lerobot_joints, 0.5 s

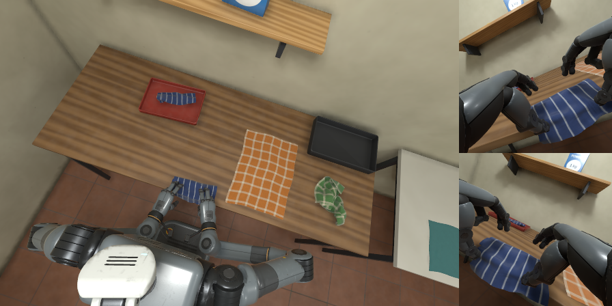R joints 38 66 -110 133 -60 -71 130, 341 -51 65, 47 37 -80, 83 12 54, 71, tips 17 3 124, 28 90 125, 6 91 124, -13 40 66. L joints -12 51 -71 130 -71 -65 110, 331 61 60, 55 -22 -80, -83 -12 -54, 72, tips 17 -3 124, 28 -91 125, 6 -91 125, -13 -40 67. Torso joints 705. Base. Camera 201 -104 1146, 35 0 -94, 30 -95 11
{"right_j1.pos": 37.7, "right_j2.pos": 66.1, "right_j3.pos": -110.0, "right_j4.pos": 133.5, "right_j5.pos": -59.7, "right_j6.pos": -70.7, "right_j7.pos": 129.6, "right_grip.pos": 74, "right_thumb_x.pos": 16.6, "right_thumb_y.pos": 2.8, "right_thumb_z.pos": 123.9, "right_index_x.pos": 27.5, "right_index_y.pos": 90.4, "right_index_z.pos": 124.8, "right_middle_x.pos": 5.6, "right_middle_y.pos": 90.9, "right_middle_z.pos": 124.5, "right_ring_x.pos": -13.1, "right_ring_y.pos": 40.3, "right_ring_z.pos": 66.4, "left_j1.pos": -11.7, "left_j2.pos": 50.7, "left_j3.pos": -70.5, "left_j4.pos": 130.0, "left_j5.pos": -70.7, "left_j6.pos": -64.8, "left_j7.pos": 109.8, "left_grip.pos": 75, "left_thumb_x.pos": 16.6, "left_thumb_y.pos": -2.6, "left_thumb_z.pos": 123.6, "left_index_x.pos": 27.6, "left_index_y.pos": -90.8, "left_index_z.pos": 124.9, "left_middle_x.pos": 5.6, "left_middle_y.pos": -90.9, "left_middle_z.pos": 124.6, "left_ring_x.pos": -13.1, "left_ring_y.pos": -40.1, "left_ring_z.pos": 66.6, "t1.pos": 704.7, "forward.pos": 0.0, "left.pos": 0.0, "turn_left.pos": 0.0}

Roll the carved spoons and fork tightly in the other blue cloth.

{"right_j1.pos": 44.5, "right_j2.pos": 65.2, "right_j3.pos": -105.1, "right_j4.pos": 138.7, "right_j5.pos": -33.1, "right_j6.pos": -69.4, "right_j7.pos": 120.7, "right_grip.pos": 74, "right_thumb_x.pos": 16.7, "right_thumb_y.pos": 2.9, "right_thumb_z.pos": 123.9, "right_index_x.pos": 27.2, "right_index_y.pos": 90.7, "right_index_z.pos": 124.8, "right_middle_x.pos": 5.6, "right_middle_y.pos": 91.1, "right_middle_z.pos": 124.5, "right_ring_x.pos": -13.4, "right_ring_y.pos": 40.5, "right_ring_z.pos": 66.0, "left_j1.pos": -7.4, "left_j2.pos": 50.4, "left_j3.pos": -64.8, "left_j4.pos": 137.7, "left_j5.pos": -43.8, "left_j6.pos": -66.4, "left_j7.pos": 94.0, "left_grip.pos": 75, "left_thumb_x.pos": 16.7, "left_thumb_y.pos": -2.0, "left_thumb_z.pos": 123.5, "left_index_x.pos": 27.3, "left_index_y.pos": -91.0, "left_index_z.pos": 124.8, "left_middle_x.pos": 5.6, "left_middle_y.pos": -91.1, "left_middle_z.pos": 124.6, "left_ring_x.pos": -13.5, "left_ring_y.pos": -40.2, "left_ring_z.pos": 65.9, "t1.pos": 704.2, "forward.pos": 0.2, "left.pos": 0.0, "turn_left.pos": 0.0}
